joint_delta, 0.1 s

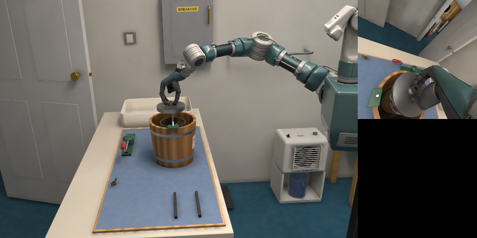R joints 118 23 -113 72 84 -70 65, 700 -84 283, 0 0 -100, 97 -24 0, 24, tips 15 26 124, 24 65 125, 6 65 125, -10 43 56, -22 42 51. Torso joints 660. Base. Camera 363 1187 729, 22 -90 -37, -97 -22 -3

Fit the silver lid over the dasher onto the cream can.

R498512497511491502505486t501516496i499492498m500492497r500500500l500500500
